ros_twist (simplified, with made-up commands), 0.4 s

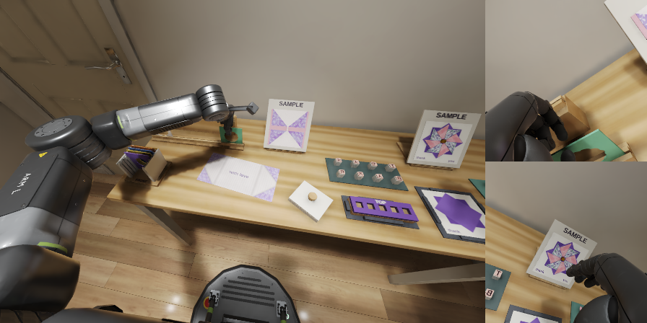R 423 -532 266, 0 0 -100, 95 -30 0, 96, tips 15 -12 123, 21 106 124, 4 106 125, -13 107 122, -28 104 102. L 617 125 88, 11 0 -99, -99 -5 -11, 4, tips 17 -33 106, 18 -61 108, 6 -43 74, -10 -40 66, -22 -39 59. Base. Camera 135 9 491, 63 9 -77, 13 -99 -2

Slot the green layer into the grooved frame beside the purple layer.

right_twist: {linear: {x: 0.000, y: 0.000, z: 0.000}, angular: {x: 0.00, y: 0.00, z: 0.00}}
right_gripper: {position: 0.096}
right_thumb: {thumb_x: 0.000, thumb_y: 0.000, thumb_z: 0.000}
right_index: {index_x: 0.000, index_y: 0.000, index_z: 0.000}
right_middle: {middle_x: 0.000, middle_y: 0.000, middle_z: 0.000}
right_ring: {ring_x: 0.000, ring_y: 0.000, ring_z: 0.000}
right_little: {little_x: 0.000, little_y: 0.000, little_z: 0.000}
left_twist: {linear: {x: 0.000, y: 0.000, z: -0.005}, angular: {x: 0.00, y: 0.00, z: 0.00}}
left_gripper: {position: 0.000}
left_thumb: {thumb_x: 0.000, thumb_y: -0.007, thumb_z: 0.000}
left_index: {index_x: 0.001, index_y: 0.015, index_z: -0.001}
left_middle: {middle_x: 0.000, middle_y: 0.000, middle_z: 0.000}
left_ring: {ring_x: 0.000, ring_y: 0.000, ring_z: 0.000}
left_little: {little_x: 0.000, little_y: 0.000, little_z: 0.000}
cmd_vel: {linear: {x: 0.000, y: 0.000}, angular: {z: 0.000}}
